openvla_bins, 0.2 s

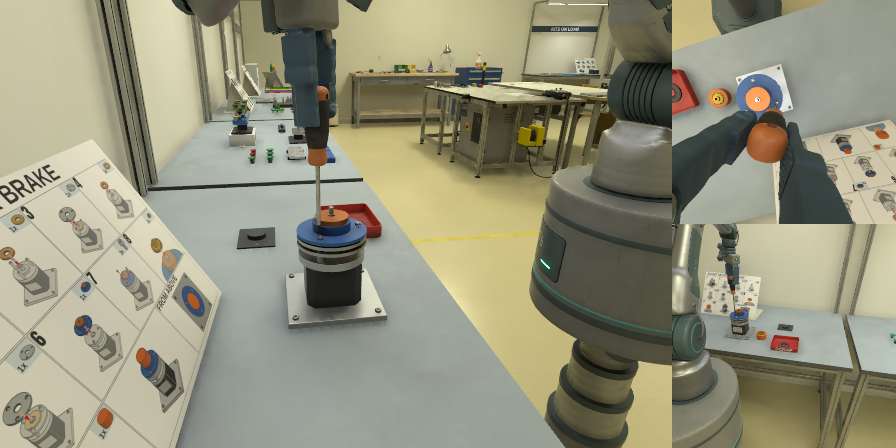R -35 -136 521, 5 93 36, -41 35 -84, 31. Base. Camera 376, 0 -92 -38

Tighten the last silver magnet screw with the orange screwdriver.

131 126 125 128 77 107 61 128 128 128
